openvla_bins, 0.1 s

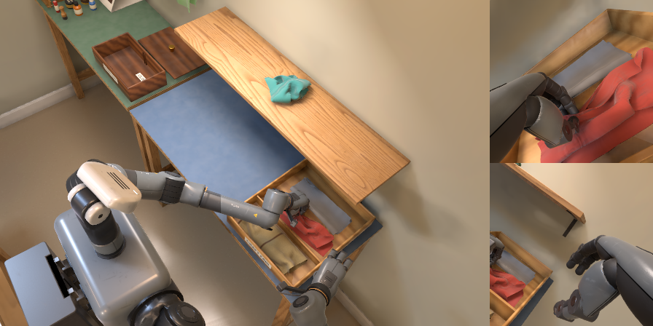R 244 303 1234, 22 14 96, 58 -81 -2, 56, tips 17 10 124, 27 83 125, 6 83 124, -16 83 121. L 195 187 1576, 2 57 82, -76 54 -36, 2, tips 19 -44 118, 25 -60 122, 6 -64 122, -14 -66 121. Base. Camera 2259, 5 -57 -82

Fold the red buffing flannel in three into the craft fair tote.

128 128 128 128 128 128 149 128 128 128 128 128 128 128 128 128 128 128 128 128 128 128 128 128 128 0 127 132 131 128 126 129 128 128 129 128 130 128 128 128 128
